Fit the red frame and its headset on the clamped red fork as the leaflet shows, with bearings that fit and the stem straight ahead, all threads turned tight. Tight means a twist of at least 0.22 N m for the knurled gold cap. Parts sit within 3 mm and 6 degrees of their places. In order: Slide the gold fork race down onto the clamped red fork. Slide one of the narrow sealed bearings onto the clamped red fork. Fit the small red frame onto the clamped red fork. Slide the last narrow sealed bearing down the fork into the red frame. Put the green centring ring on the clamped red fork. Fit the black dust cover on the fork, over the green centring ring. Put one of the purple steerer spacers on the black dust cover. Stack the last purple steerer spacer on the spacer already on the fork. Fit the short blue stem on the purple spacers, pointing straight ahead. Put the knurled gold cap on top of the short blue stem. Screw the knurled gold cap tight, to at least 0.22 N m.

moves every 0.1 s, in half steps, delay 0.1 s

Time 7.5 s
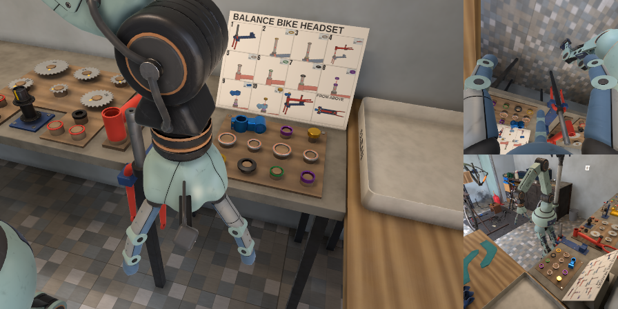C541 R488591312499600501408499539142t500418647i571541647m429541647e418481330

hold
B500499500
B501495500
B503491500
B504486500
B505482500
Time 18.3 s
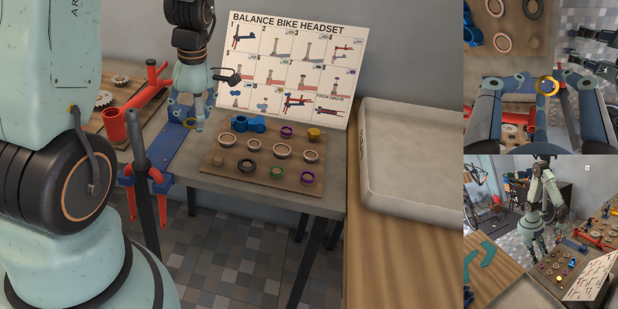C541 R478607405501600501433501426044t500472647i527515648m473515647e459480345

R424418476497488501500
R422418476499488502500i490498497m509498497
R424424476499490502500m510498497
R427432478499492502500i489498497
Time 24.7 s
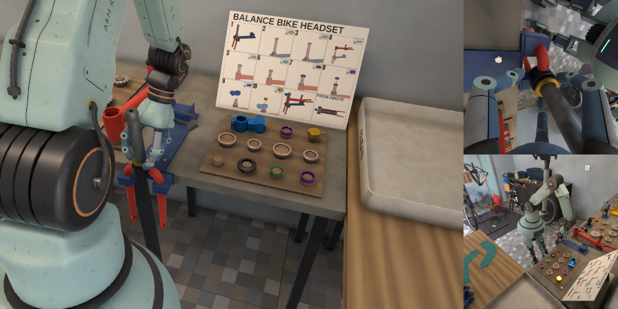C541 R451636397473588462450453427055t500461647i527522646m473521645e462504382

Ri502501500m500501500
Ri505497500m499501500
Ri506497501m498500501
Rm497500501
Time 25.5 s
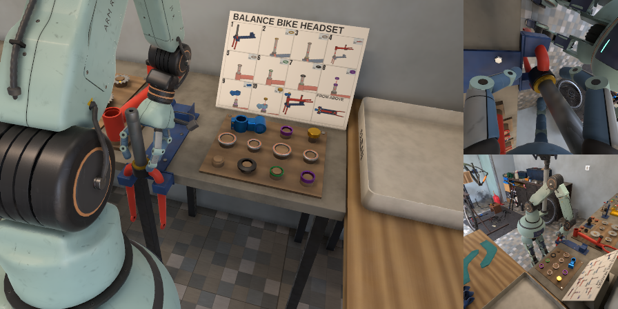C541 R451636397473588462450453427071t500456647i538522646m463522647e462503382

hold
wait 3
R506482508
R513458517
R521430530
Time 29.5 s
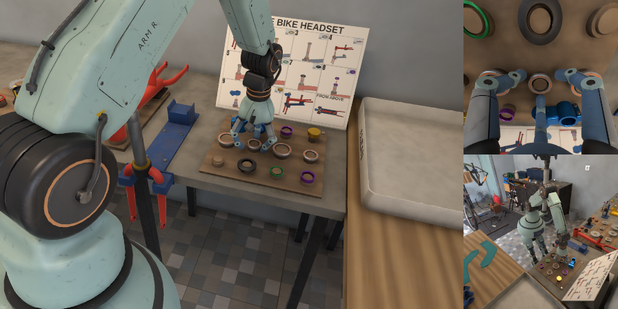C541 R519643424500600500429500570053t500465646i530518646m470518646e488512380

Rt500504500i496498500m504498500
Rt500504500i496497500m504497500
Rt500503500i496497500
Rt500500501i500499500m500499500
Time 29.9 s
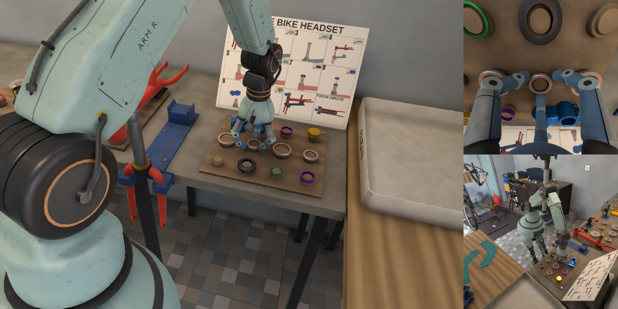C541 R519643424500600500429500570041t500473646i525514646m475515646e488512380

Rt500503499i496498499m505497499
Rt500507498i491495497m509495497
Rt500506497i493496497m507496497
Rt500505498
Rt500505498
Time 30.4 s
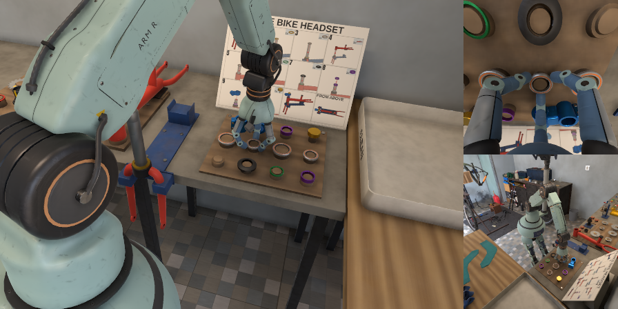C541 R519643424500600500429500570036t500474646i523513646m477513646e488512380

Rm506496498
hold
R500496500
R500480500
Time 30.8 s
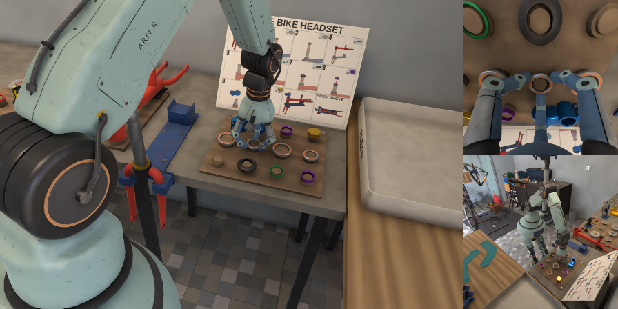C541 R519643424500600500429500570036t500474646i523513646m477513646e488512380

R496460499
R482434492500496500500
R465414484500492500500
R445412475499490502500m507496497
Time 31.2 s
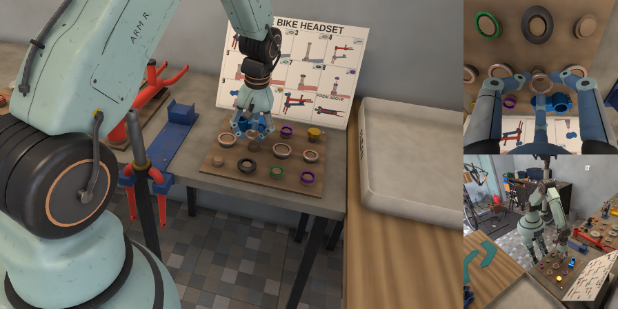C541 R515629423500600500427500568036t500474646i523513646m477513646e483502373

R429416468499486502500t500507498i492495497m508495497
R420424462500482500500i491495497m509494497
R416432461498478499500i491494497
R412436460497476501500t500508497m509494496
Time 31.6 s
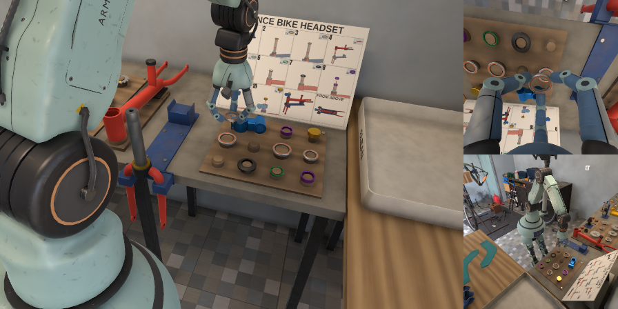C541 R498612415501600501418500558036t500474646i523513646m477513646e470488360

R408438459497474501500
R407442458499472502500
R407446458499472502500
R405450457499476502500
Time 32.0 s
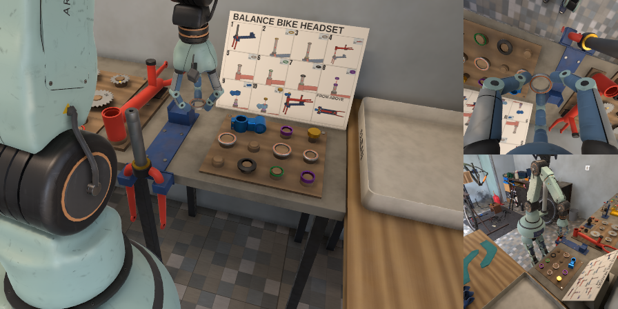C541 R477599406501600501408500540036t500474646i523513646m477513646e458479344

R403452457497480501500
R403456457497482501500
R408464460499486502500
R425478466499492502500
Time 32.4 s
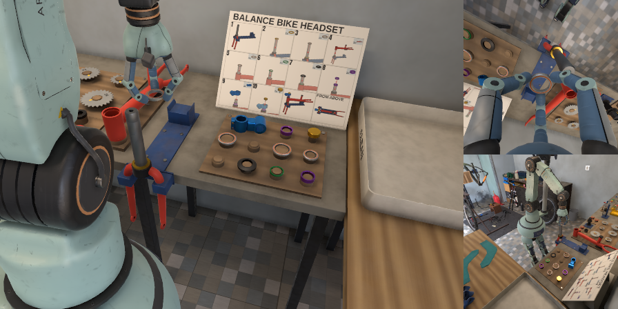C541 R456590397501600501404501528036t500474646i523513646m477513646e453475328

R445492475499494502500
R470508488
R490520499
R497516501
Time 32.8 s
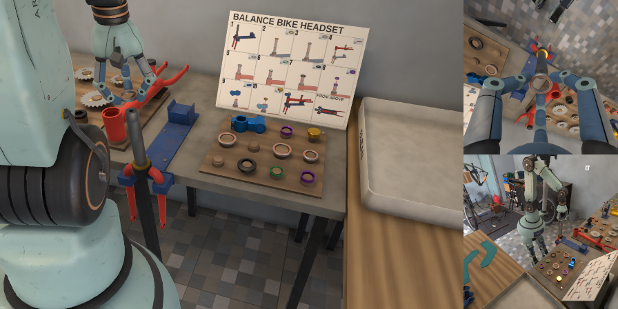C541 R449591394501600500403501525036t500474646i523513646m477513646e453475326

R500504500499500502500
hold
R500500500
hold
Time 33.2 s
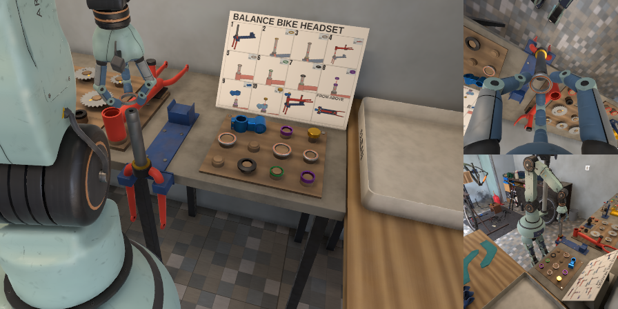C541 R449592394500600500403500525036t500474646i523513646m477513646e453475326

hold
hold
R499500502
hold
hold
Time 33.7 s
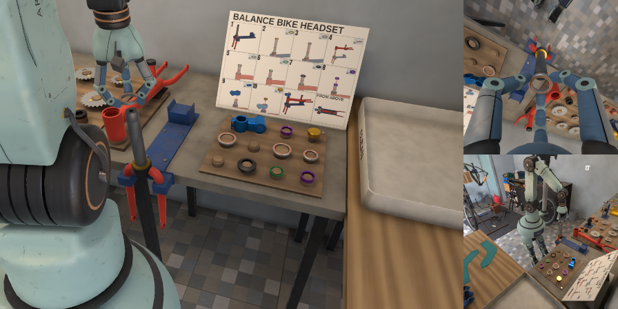C541 R449592394500600500403500525036t500474646i523513646m477513646e453475327

hold
R501514498
R501528498
R500528500
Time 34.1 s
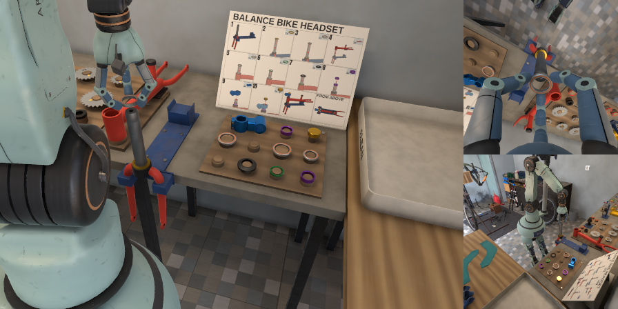C541 R449595394500600500403500525036t500474646i523513646m477513646e453475329

R500522500
R500518500
R500514500
R500508500
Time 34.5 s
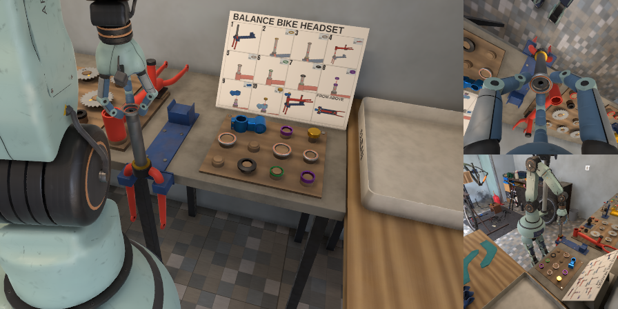C541 R449599394500600500403500525036t500474646i523513646m477513646e453476332

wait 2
Rt500504499i496497498m504497499
Rt500499500i499500500m501500500
Rt500498500i502501500m498501500
Rt500496500i503502500m497502500
R500502500
Ri502501500
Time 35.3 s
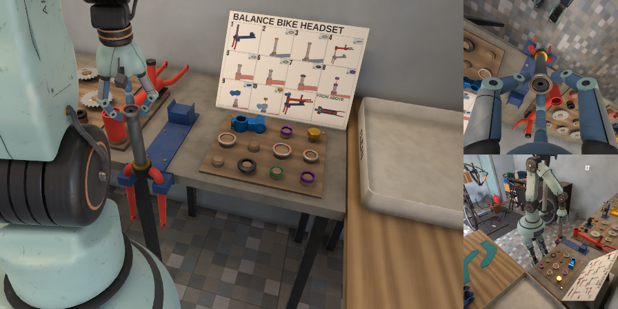C541 R449599394500600500403500525042t500471646i525514646m475515646e453476332

Rt500499500i502501500
Rt500499500m499501500
R500492500t500499500
R500476500
R500474500t500510500i491495500m508495500
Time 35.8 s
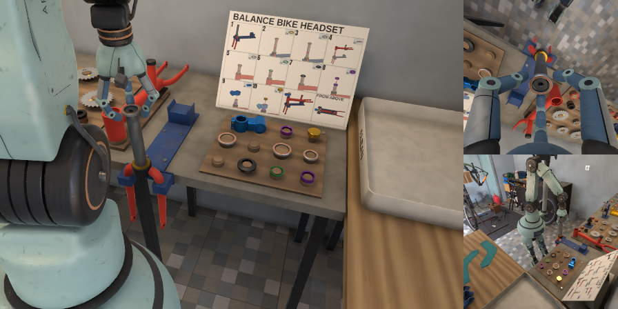C541 R449598394500600500403500525046t500469646i527515646m473516646e453475330

Rt500503499i496498499m503498499
R500498500t500503500i498499500m502499500
Rt500504501i497498501m503498501
Rt500503501i497499501m502499501
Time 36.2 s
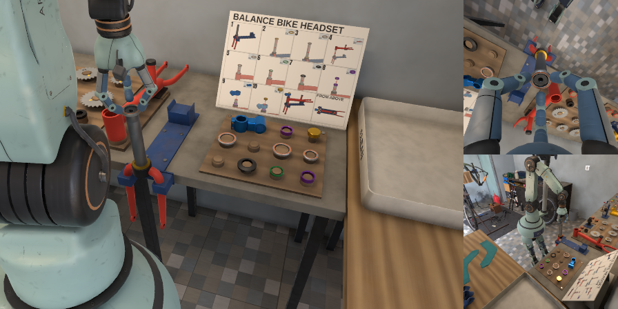C541 R449595394500600500403500525037t500474646i523513646m477513646e453475329

Rt500504500i496498500m503498500
Rt500503499i497498499m503498499
Rt500506498i494497498m506496498
Rt500502499i498499499m501499499
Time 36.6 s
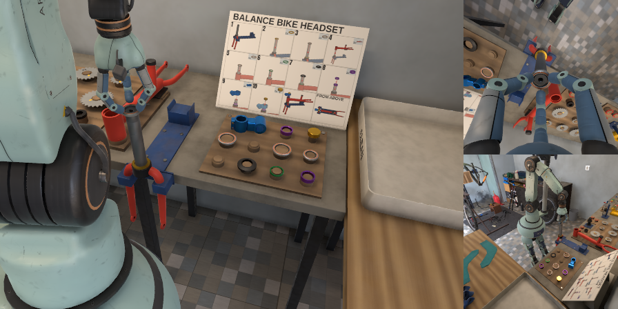C541 R449595394500600500403500525027t500479646i519511646m481511646e453475329

Rt500499501i501500501m500500501
Rt500497501i502501501
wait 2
R500508500
R500516500
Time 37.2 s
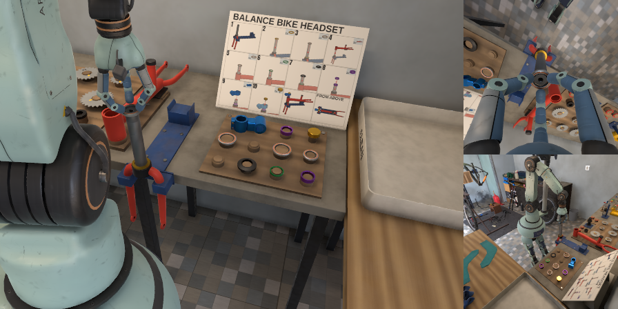C541 R449595394500600500403500525026t500478646i518510646m482510647e453475330

R500520500
R501526498
R501534498t500501500m501500500
R501536498t500505498i493497498m508496497
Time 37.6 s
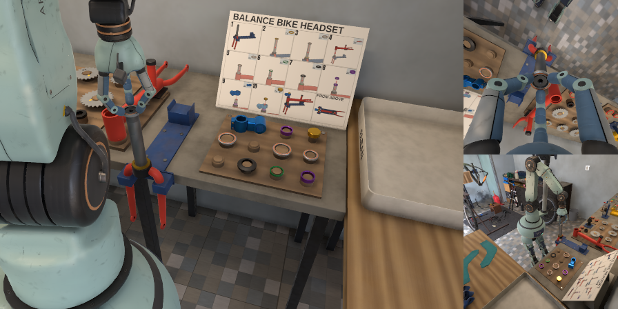C541 R449598394500600501403499525027t500478646i519511646m481511646e453475332

R501536498t500510496i487493495m513493495
R501536498t500512495i484492493m516491493
hold
hold
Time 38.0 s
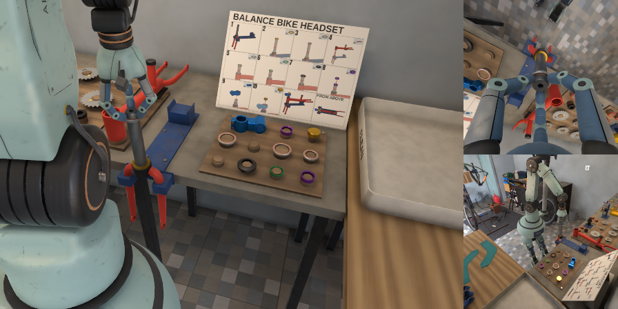C541 R449601394500600501403500525026t500480645i519510645m481510646e453476334

hold
R501510498t500510497i486492494m515492494
R501500498t500509497i487493495m514493495
R501498498t500508497i488494495m513493495
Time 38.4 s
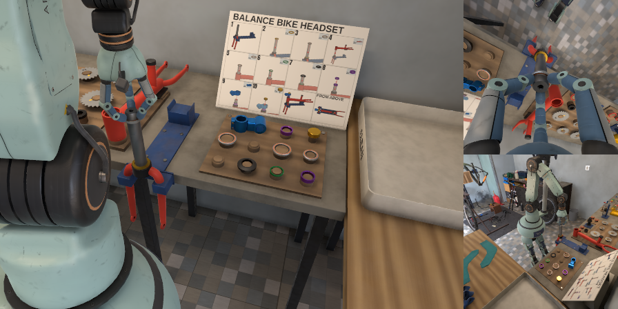C541 R449601394500600500403500525026t500480646i519510646m481510646e453476333

R500502500i489494495
R500510500t500506497i491495495m511494495
R500522500t500505498i492496497m509495496
R500534500t500506498i491495496m510495496
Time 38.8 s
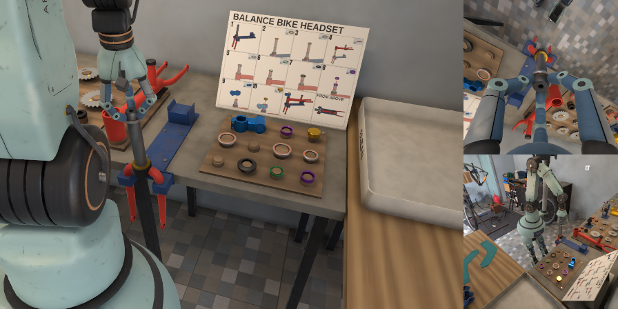C541 R449601394500600501403499525026t500480645i519511645m481510646e453476334

R500544500t500507498i490495497m511494496
R501550498
R501552498t500506498i491496497m509495497
R501554498
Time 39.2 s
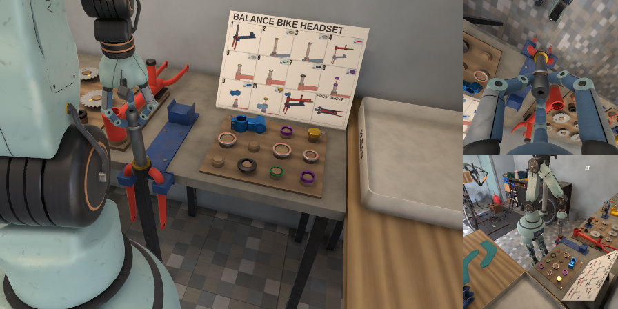C541 R449607394500600501403499525026t500480645i520510645m481511645e453477339

R501552498
R501552498
R499550497498498499500
R499550497
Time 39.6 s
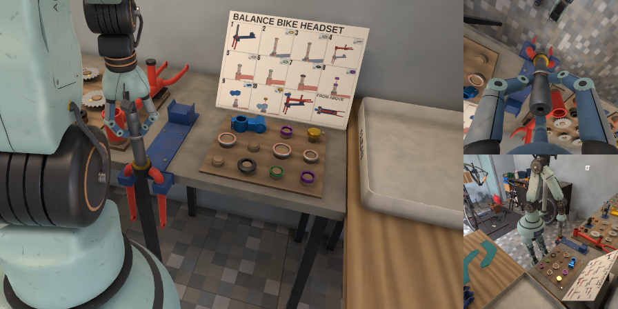C541 R449613394500600501403500525026t500480645i520510645m481510645e453479345

R501552498
R501552498
R501552498
R499548497
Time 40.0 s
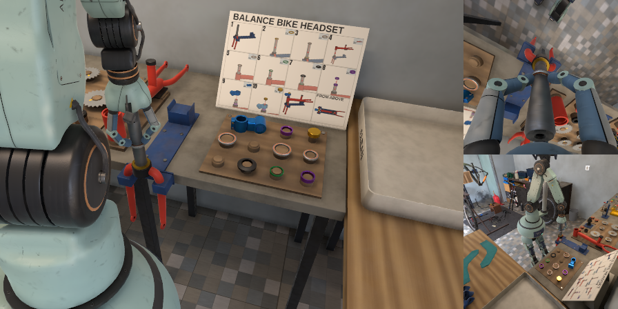C541 R449619394500600501403500525027t500480645i520510645m481510645e453481352

R499544497
R501534498
hold
hold
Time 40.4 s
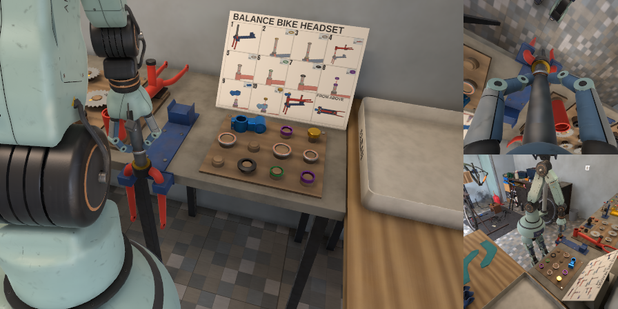C541 R449622394500600501403500525027t500480645i520510645m481510645e453483354

R501504498t500503499i495498499m505498499
R501482498t500499500i499500500m501500500
R501442498t500498500i502501500m498501500
R500404500t500497500i504502500m497501500
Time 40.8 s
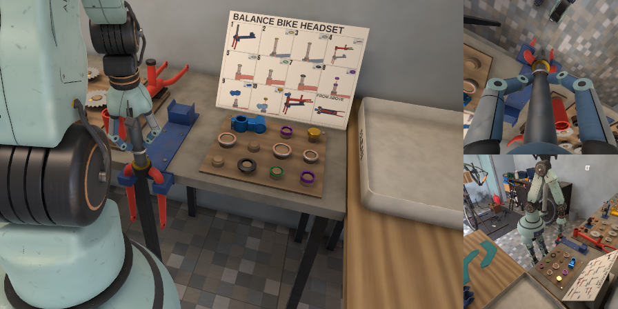C541 R449617394500600500403500524028t500478646i520511645m481511645e453480348

R499394497
R500402500t500494500i505503500m495503500
R499424508t500484501i513508501m486508501
R495448521t500485501m487508501
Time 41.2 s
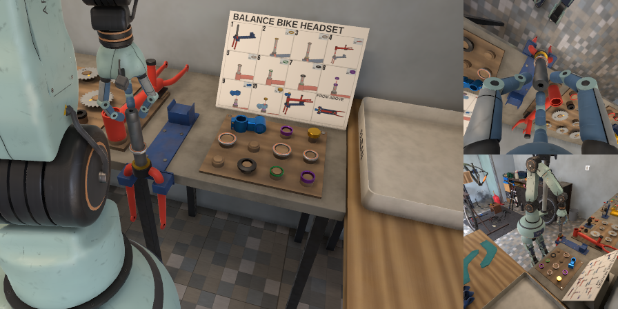C541 R449596395500600501403500524044t500470646i526515646m474514646e453475330

R487480552
R480504584t500496500
R476522602498500499500i502502500m498502500
R476530608497500501500
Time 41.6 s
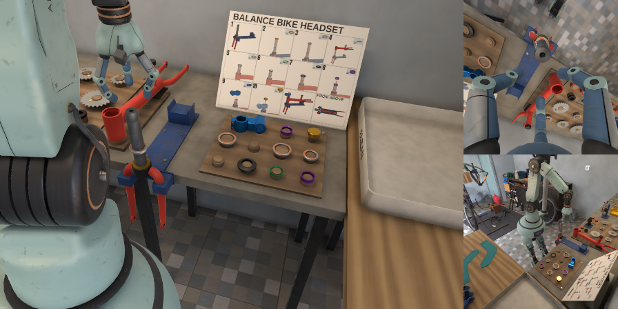C541 R445595411500600499403500524064t500460647i535520646m465520646e452479344

R474536607
R475538606497500501500
R475540606
R476542604500500500500
